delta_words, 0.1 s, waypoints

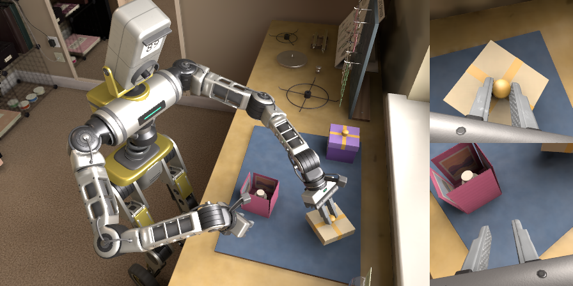R 49 949 623, 46 76 46, 71 0 -71, 30. L 317 966 636, 39 83 -40, -72 0 -69, 24. Base. Camera 1073, -3 70 71, 100 5 0

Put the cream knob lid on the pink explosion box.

R up 1 tipaway 0 L left 13 up 31 away 8 tipnear 1 cw 5 tipright 1 close 2 B500500500
